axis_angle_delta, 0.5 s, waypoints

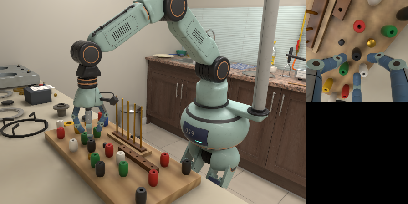R 573 -41 107, 0 0 -100, 100 0 0, 45, tips 0 -31 147, 27 15 146, -27 15 146. Base. Camera 909 625 450, -64 -70 -31, -74 67 4

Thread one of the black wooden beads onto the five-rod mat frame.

position: -0.1 0.0 -3.3; rotation: -0.02 -1.00 0.07 0.1; gripper: 3.2; thumb: 0.0 0.8 -0.1; index: -0.6 -0.3 0.0; middle: 0.6 -0.3 0.0
